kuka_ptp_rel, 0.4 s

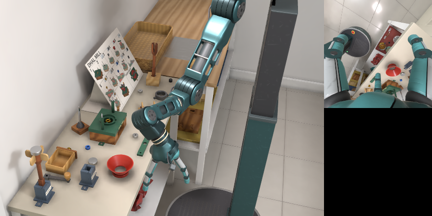R joints -69 37 67 41 -114 83, 190 462 187, 0 0 -100, 100 0 0, 148, tips 0 -84 153, 73 42 153, -73 42 153. Torso joints 806. Base. Camera -32 1494 1229, 18 -79 -58, -97 -25 4

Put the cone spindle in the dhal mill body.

PTP_REL {A1 0.96, A2 -1.24, A3 1.89, A4 -1.24, A5 0.17, A6 -3.71}
GRIP(146.1)
SET_thumb({thumb_x 0.0, thumb_y 4.5, thumb_z 0.0})
SET_index({index_x -3.5, index_y -2.0, index_z 0.0})
SET_middle({middle_x 3.5, middle_y -2.0, middle_z 0.0})
SET_base({forward 0.0, left 0.0, turn_left 0.06})
